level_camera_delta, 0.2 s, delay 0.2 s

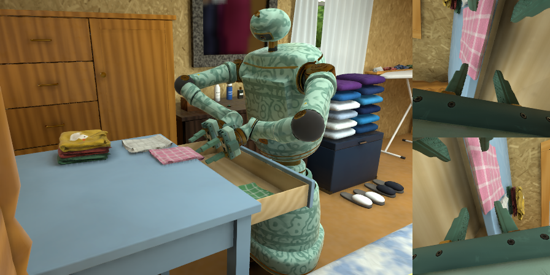R -49 383 1121, -75 34 -57, -30 -94 -16, 47. L -2 386 1034, -86 34 -37, 30 94 17, 47. Base. Camera 1204, 0 30 95, 100 1 0

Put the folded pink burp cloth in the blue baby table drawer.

R479500489500500500500 L481499486500499500500
